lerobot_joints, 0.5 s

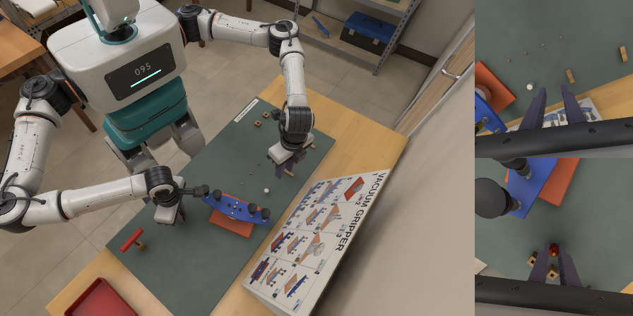R joints 86 39 -94 106 -95 85 28, 436 -153 34, 0 0 -100, 64 -77 0, 19. L joints 95 29 -96 73 -85 89 39, 560 180 98, 0 0 -100, 9 100 0, 32. Torso joints 335. Base. Camera 774 -196 863, -39 33 -86, 67 74 -2
{"right_j1.pos": 86.2, "right_j2.pos": 39.0, "right_j3.pos": -93.9, "right_j4.pos": 106.1, "right_j5.pos": -94.7, "right_j6.pos": 84.8, "right_j7.pos": 27.5, "right_grip.pos": 15, "left_j1.pos": 95.2, "left_j2.pos": 28.7, "left_j3.pos": -95.6, "left_j4.pos": 72.8, "left_j5.pos": -84.7, "left_j6.pos": 88.6, "left_j7.pos": 38.7, "left_grip.pos": 25, "t1.pos": 335.4, "forward.pos": 0.0, "left.pos": 0.0, "turn_left.pos": 0.0}

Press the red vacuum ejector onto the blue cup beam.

{"right_j1.pos": 94.7, "right_j2.pos": 38.5, "right_j3.pos": -89.5, "right_j4.pos": 105.5, "right_j5.pos": -85.7, "right_j6.pos": 92.3, "right_j7.pos": 27.2, "right_grip.pos": 0, "left_j1.pos": 95.3, "left_j2.pos": 28.7, "left_j3.pos": -95.9, "left_j4.pos": 72.8, "left_j5.pos": -84.5, "left_j6.pos": 88.4, "left_j7.pos": 38.6, "left_grip.pos": 25, "t1.pos": 336.1, "forward.pos": 0.0, "left.pos": 0.0, "turn_left.pos": 0.0}
